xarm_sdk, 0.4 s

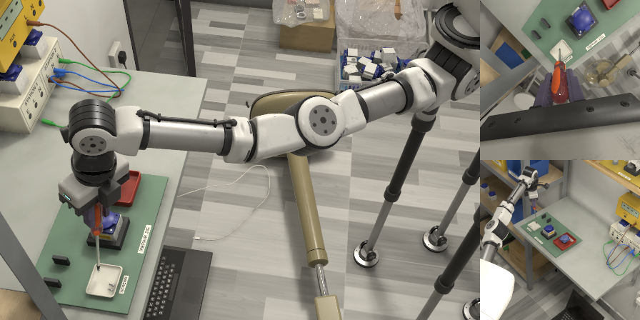R 971 89 233, 17 0 -99, -81 -57 -14, 22. Base. Camera 883 662 1066, -18 -59 -79, -96 29 0
arm.set_servo_cartesian([971.4, 88.6, 232.6, -171.8, -5.5, -55.9])
arm.set_gripper_position(172)
base.move(0.0, 0.0, 0.0)

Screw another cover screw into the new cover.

arm.set_servo_cartesian([965.6, 63.7, 271.6, -172.2, -6.3, -50.6])
arm.set_gripper_position(3)
